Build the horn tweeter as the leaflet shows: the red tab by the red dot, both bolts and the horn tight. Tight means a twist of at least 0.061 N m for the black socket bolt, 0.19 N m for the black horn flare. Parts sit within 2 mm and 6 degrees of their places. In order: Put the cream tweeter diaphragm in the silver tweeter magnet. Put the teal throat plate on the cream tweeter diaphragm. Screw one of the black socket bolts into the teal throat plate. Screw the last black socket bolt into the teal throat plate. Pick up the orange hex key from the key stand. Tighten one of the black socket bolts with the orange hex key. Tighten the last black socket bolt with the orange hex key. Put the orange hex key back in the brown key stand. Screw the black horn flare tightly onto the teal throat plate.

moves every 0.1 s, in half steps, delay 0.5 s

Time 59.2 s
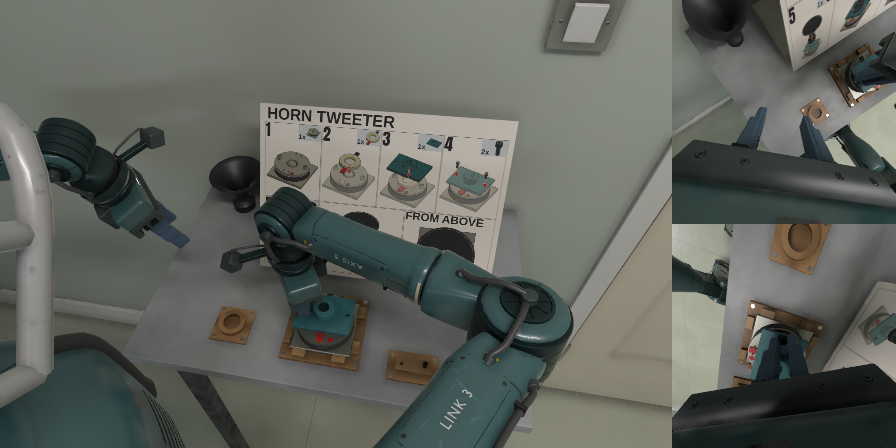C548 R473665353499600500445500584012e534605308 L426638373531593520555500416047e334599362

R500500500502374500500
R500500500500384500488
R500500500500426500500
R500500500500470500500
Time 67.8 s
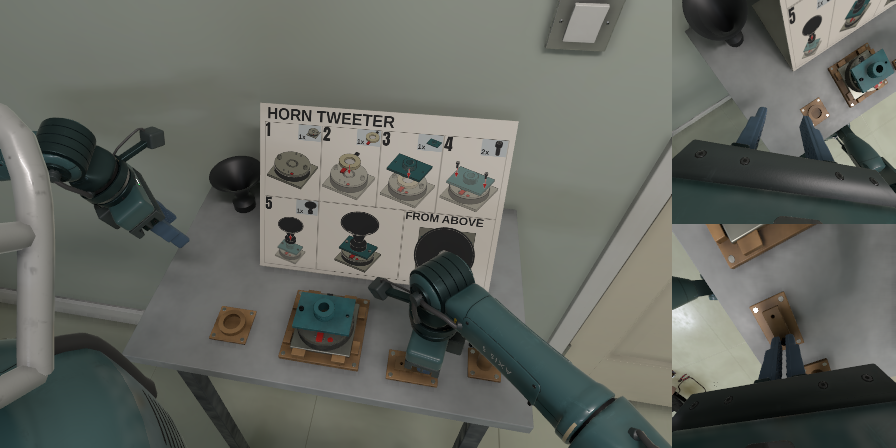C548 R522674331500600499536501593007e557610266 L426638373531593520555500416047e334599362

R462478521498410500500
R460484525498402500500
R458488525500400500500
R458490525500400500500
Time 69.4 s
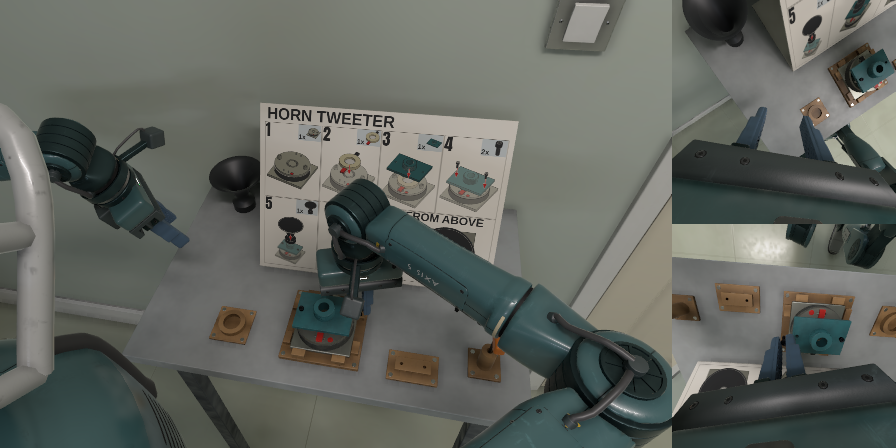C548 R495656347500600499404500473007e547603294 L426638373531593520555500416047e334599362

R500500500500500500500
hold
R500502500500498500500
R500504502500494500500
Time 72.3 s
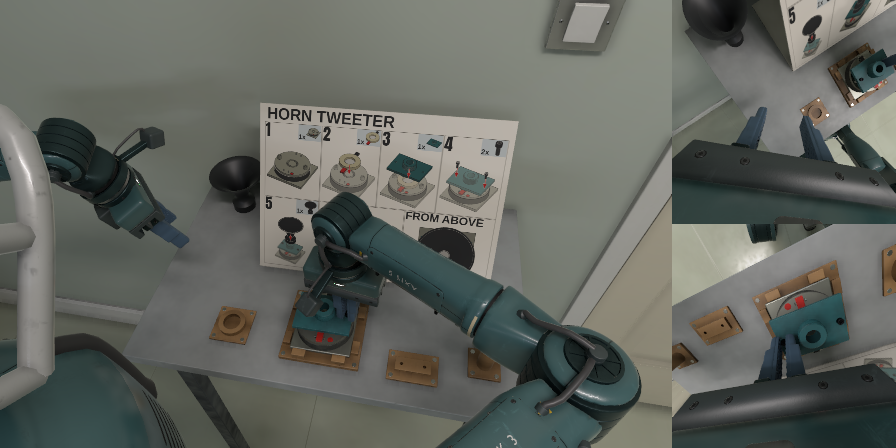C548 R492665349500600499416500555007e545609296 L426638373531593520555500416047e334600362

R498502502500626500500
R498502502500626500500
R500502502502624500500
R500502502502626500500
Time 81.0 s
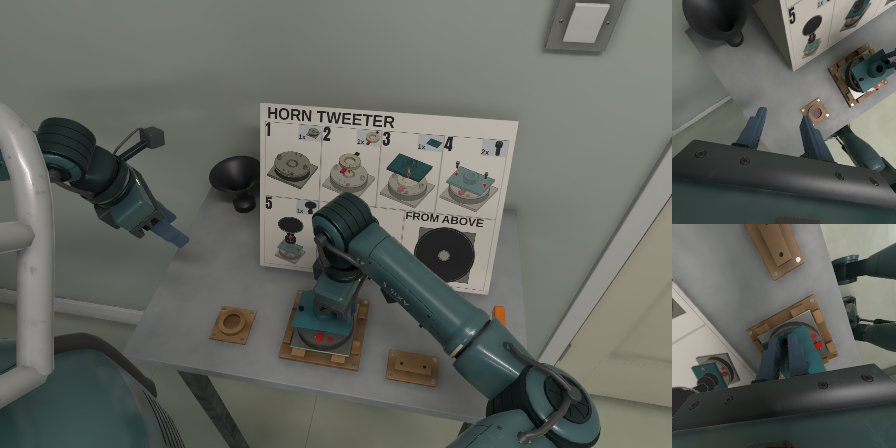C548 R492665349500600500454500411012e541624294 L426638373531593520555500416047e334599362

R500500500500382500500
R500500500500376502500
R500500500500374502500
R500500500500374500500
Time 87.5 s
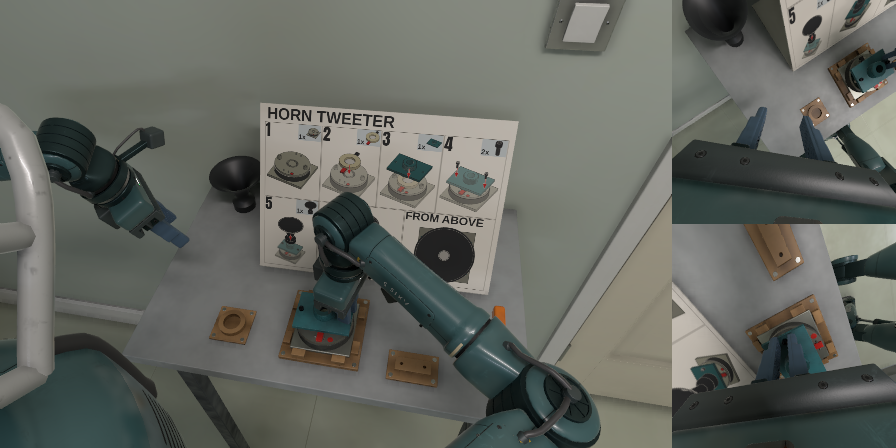C548 R492666349499600499460499408012e541624294 L426638373531593520555500416047e334599362

R500500500500374500500
R498500500500374502500
R498500500500374502500
R500500500500378500500
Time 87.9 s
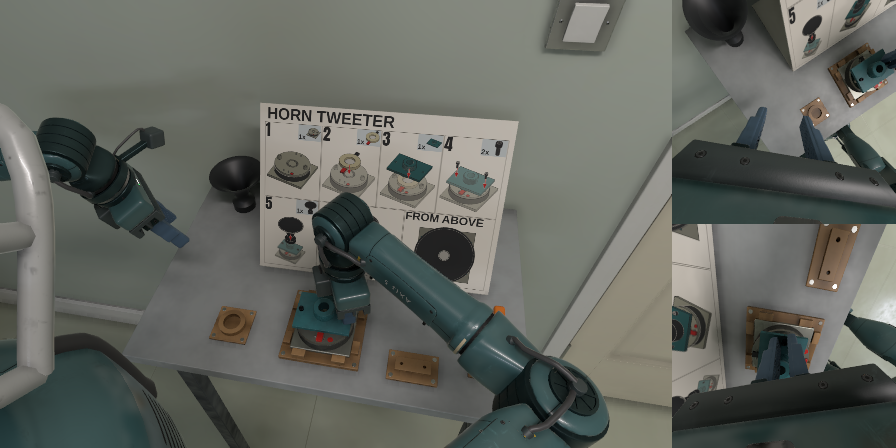C548 R492666349500600499541499409012e542620295 L426638373531593520555500416047e334599362

R500500500500376500500
R500500500500376500500
R502500500500376502500
R500500500500376502500
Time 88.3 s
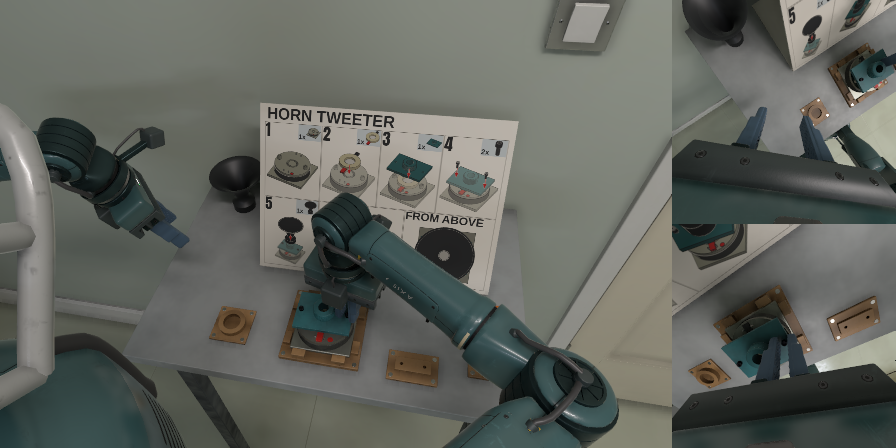C548 R492666349500600499597500476012e543617295 L426638373531593520555500416047e334599362

R500500500500376500500
R500498500500376500500
R500498500500374500500
R500500500500376502500
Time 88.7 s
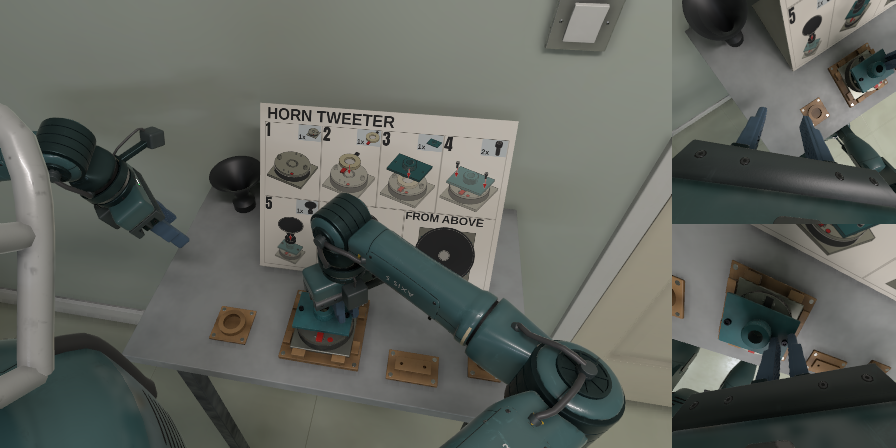C548 R492666349500600499580500561012e544614295 L426638373531593520555500416047e334599362

R500500500500376502500
R500500500500376500500
R500500500500376500500
R500500500500374500500
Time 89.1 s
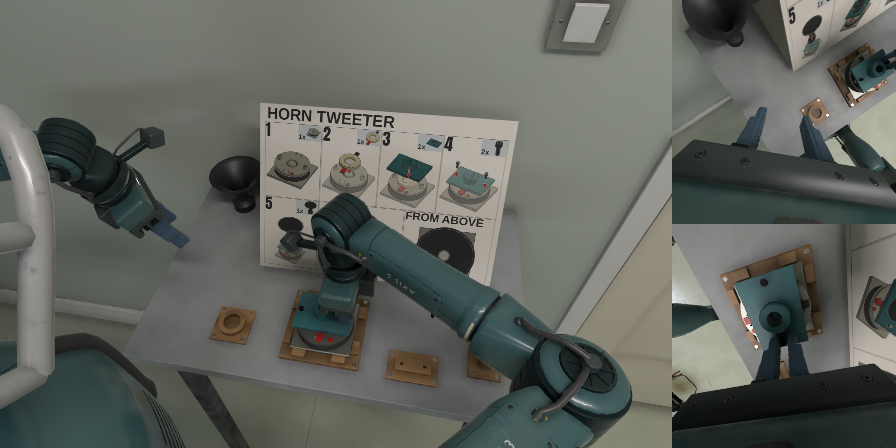C548 R492666349500600499502501600012e544611296 L426638373531593520555500416047e334599362

R500500500500374500500
R500500500500374500500
R500500500500376500500
R500500500500384500488
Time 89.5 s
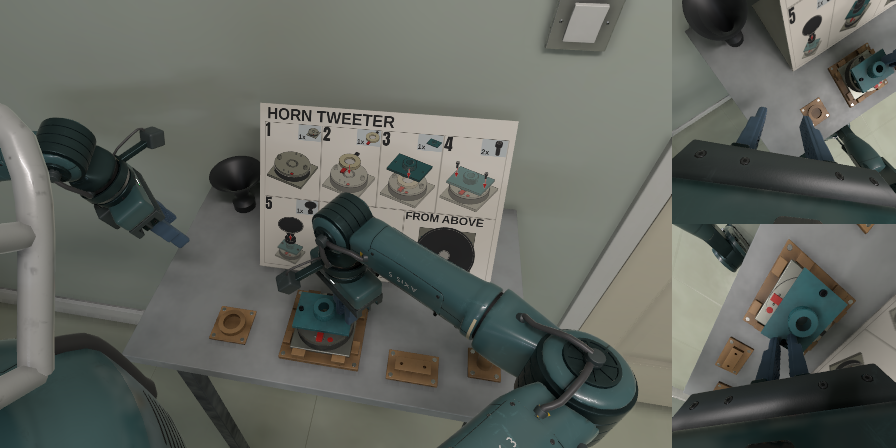C548 R492666349500600499424500565012e545609296 L426638373531593520555500416047e334599362

R500500500500426500500
R500500500500470500500
hold
hold
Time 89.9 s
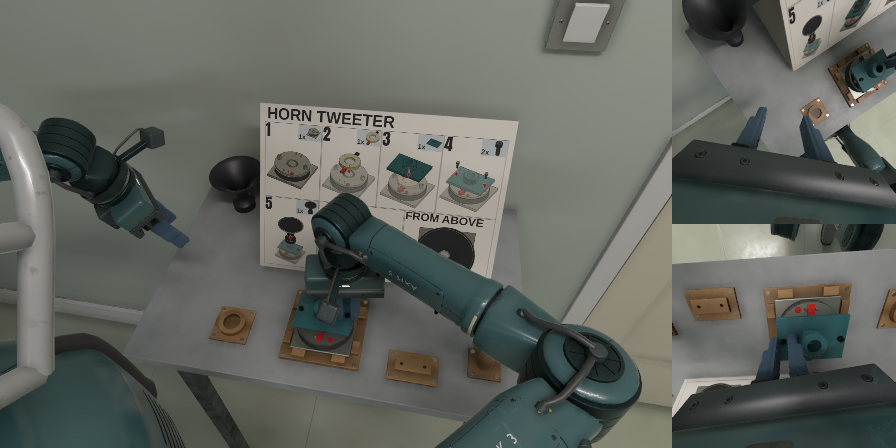C548 R492666349500600499402500480012e545608296 L426638373531593520555500416047e334599362

hold
R500500500500550500500e502496498
R500500500500600500500
R500500500500622500500
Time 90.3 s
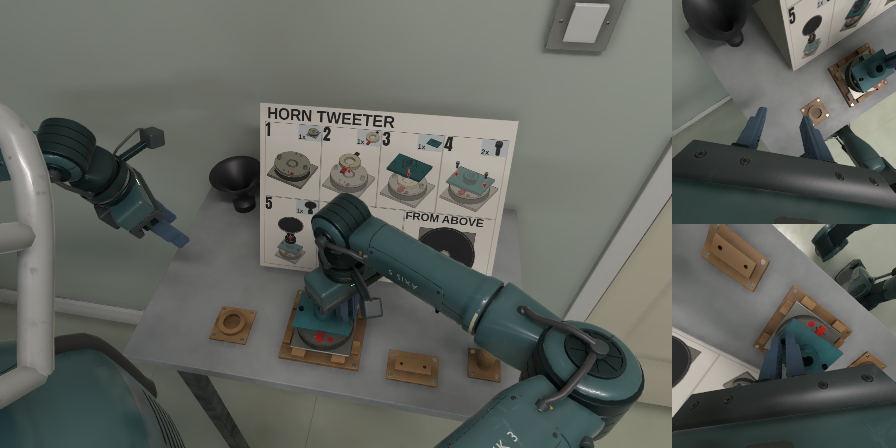C548 R492666349500600499420499440007e545607296 L426638373531593520555500416047e334599362

R500500500500624500500
R500500500500626500500
R500500500500626500500
R498500500500624500500
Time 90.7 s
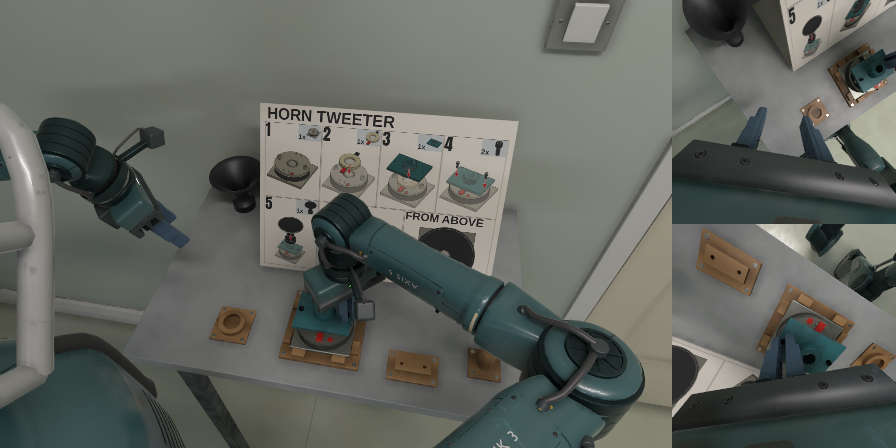C548 R492666349500600499405500470007e545607296 L426638373531593520555500416047e334599362

R498500500500624500500
R498500500500624500500
R498500500500624500500
R498500500500624500500
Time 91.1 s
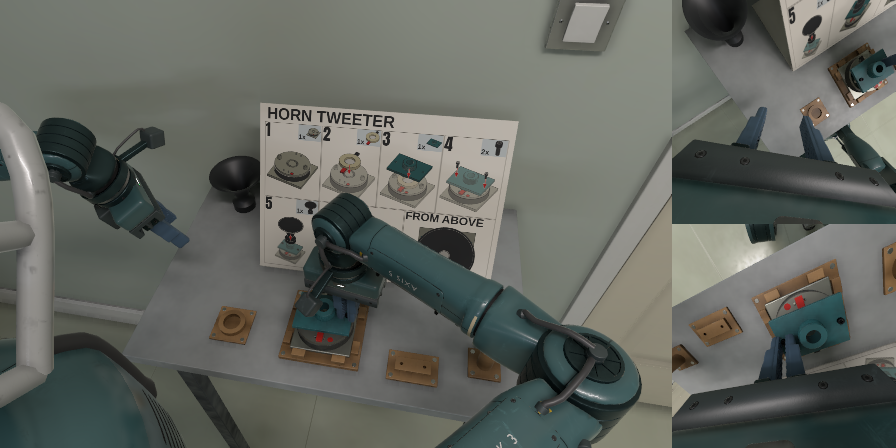C548 R492666349500600499417500556007e545609296 L426638373531593520555500416047e334599362

R498500500500624500500e500508498
R498500502502624500500
R498500502502626500500
R500500502500626500500
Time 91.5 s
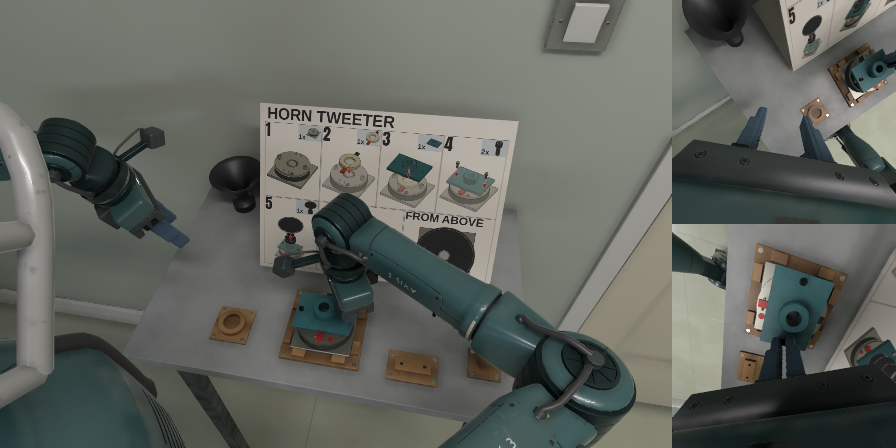C548 R492666349500600499491501600007e544612295 L426638373531593520555500416047e334599362

R500500502500624500500
R500500502502626500500
R500500502502626500500
R500500502500626500500
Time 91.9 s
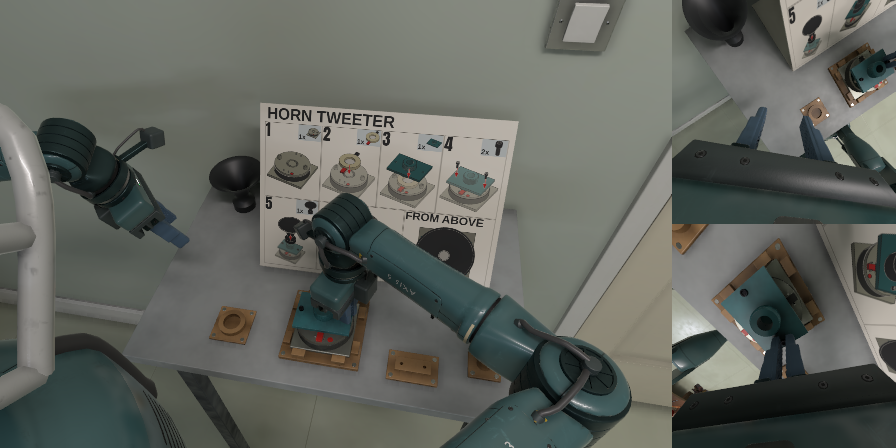C548 R492666349500600499572501569007e544614295 L426638373531593520555500416047e334599362

R500500502500624500500e496508502
R500500502500624498500
R500500502500624498500
R500500502500624500500
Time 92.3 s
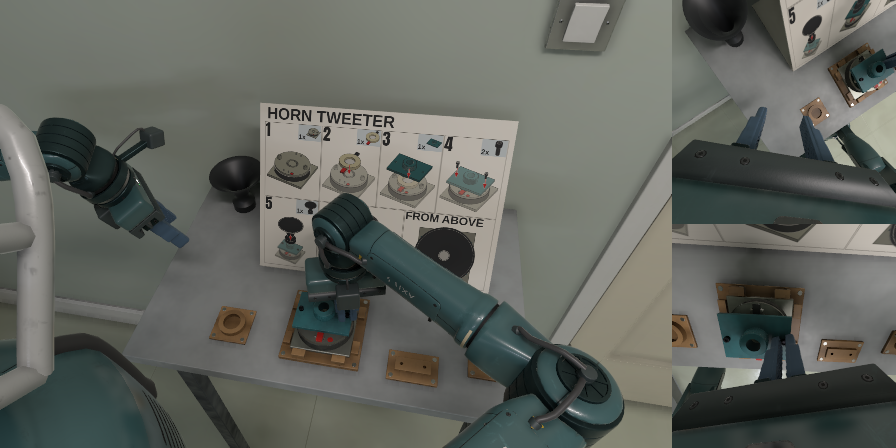C548 R492666349499600499599501486007e544617295 L426638373531593520555500416047e334599362

R500500502502624500500
R500500502500624500500
R500500502500616500514
R500500502500574500505
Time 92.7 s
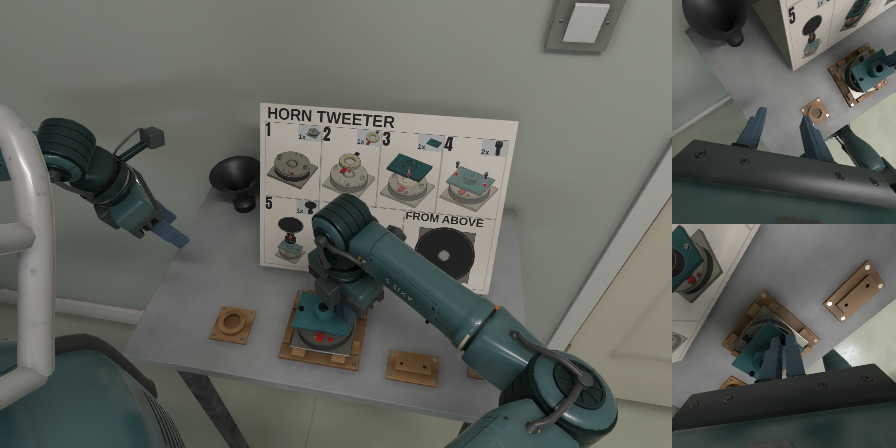C548 R492666349500600499551499414007e543619295 L426638373531593520555500416047e334600362

R500500500500530500500
hold
hold
hold
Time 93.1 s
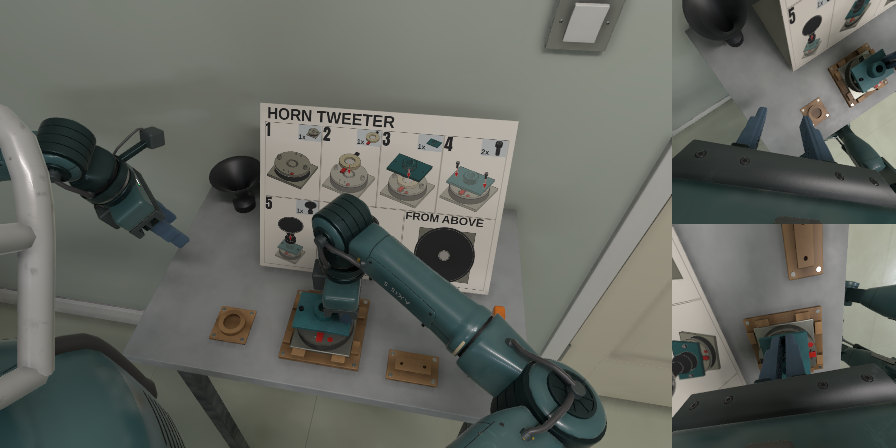C548 R492666349499600499467499406007e541623294 L426638373531593520555500416047e334600362

R502488500
R504474500500496500500
R516456495500482500500
R535446489500466498524e527456486
R564446481500440498500e547432464
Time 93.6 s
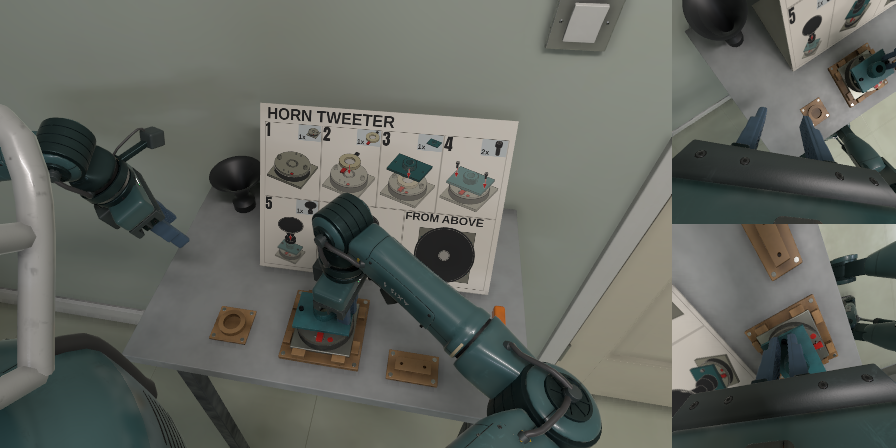C548 R492666349499600499455499411012e541624294 L426638373531593520555500416047e334600362

R584452475500418500500e553432444
R597458471500404500500
R603460470498398500500
R601462470498398500500
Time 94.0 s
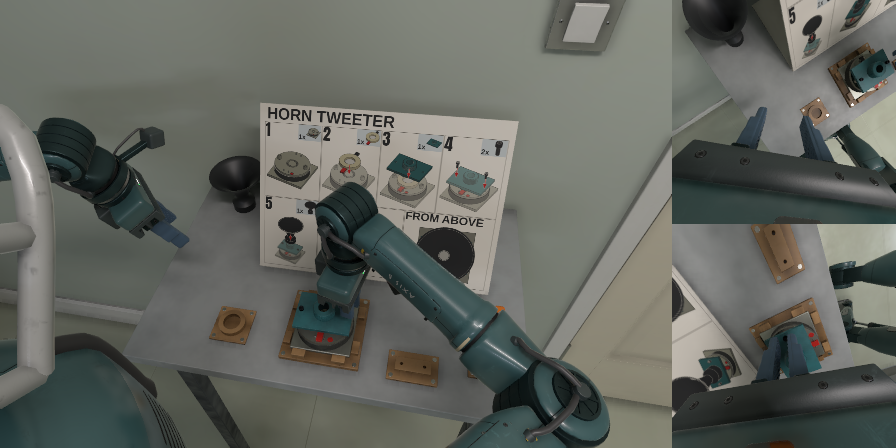C548 R495658348500600499466499406015e544619293 L426638373531593520555500416047e334600362

R603462470500398500500
R601468468500398498500
R599474470498398498500
R584490477498414498500
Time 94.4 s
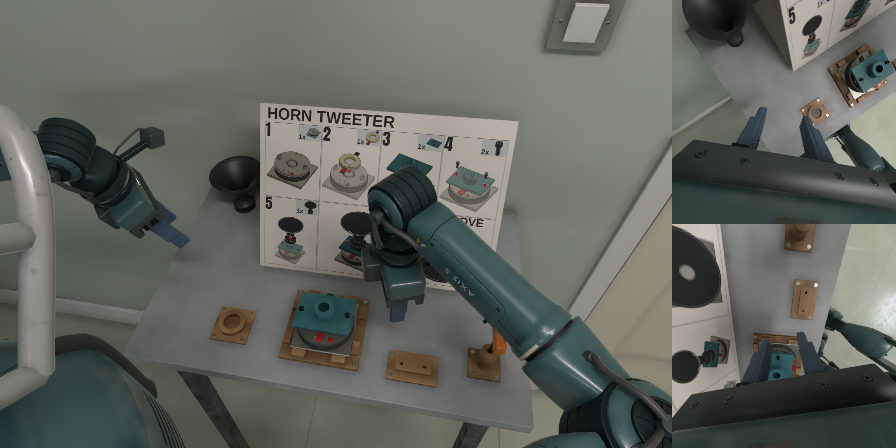C548 R514649342500600499529499404036e554608280 L426638373531593520555500416047e334600362

R566506483500432500500
R541516489500458500500
R521516494500480500500
R504510498
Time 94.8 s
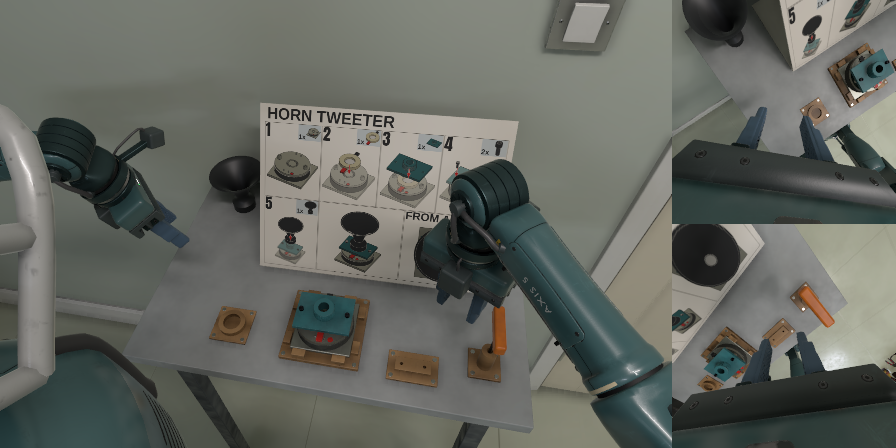C548 R536642336500600500586500448036e558603266 L426638373531593520555500416047e334600362

R500504500
hold
hold
R500516500
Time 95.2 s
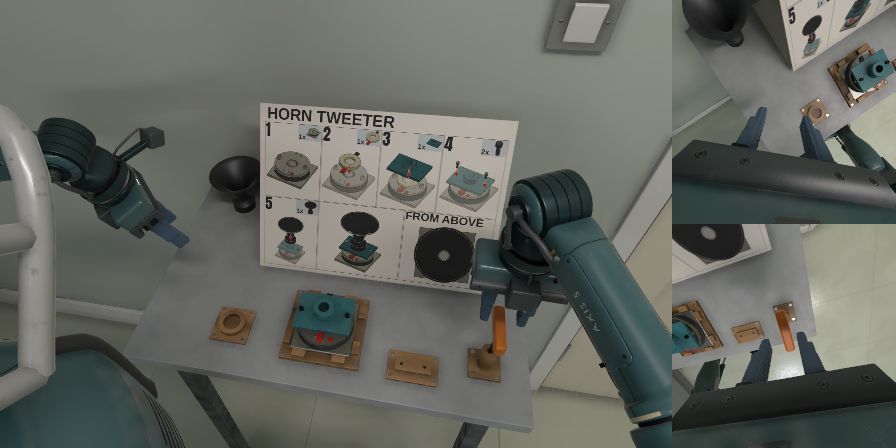C548 R545644333500600500598500479036e559603261 L426638373531593520555500416047e334600362

R500534502500498500500
R500554502
R500566500500498500500
R500570500
R500562500
